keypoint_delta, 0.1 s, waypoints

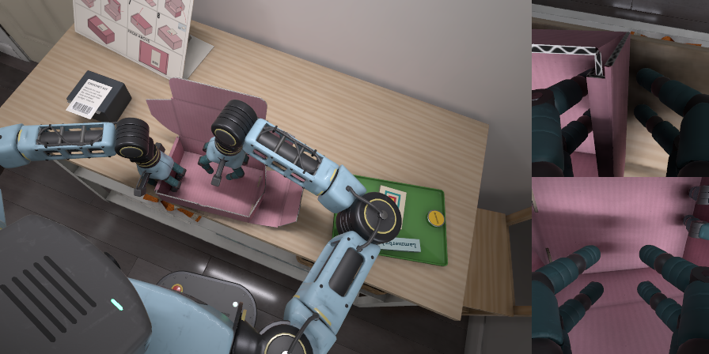R -66 743 331, -17 98 4, -96 -18 23, 31, tips 19 -24 131, 19 23 131, -19 24 131, -19 -24 131. L -216 840 328, 14 99 -4, -96 14 24, 25, tips 19 21 131, 19 -21 131, -19 -21 131, -19 21 132. Base. Camera 862, 5 92 38, 100 -6 0

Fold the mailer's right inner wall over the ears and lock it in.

R547506483531498490521509493t500500499i500500500m500501500r500499500 L500502500495500500504499499t500500500i500500500m500500500r500500500 B500500500
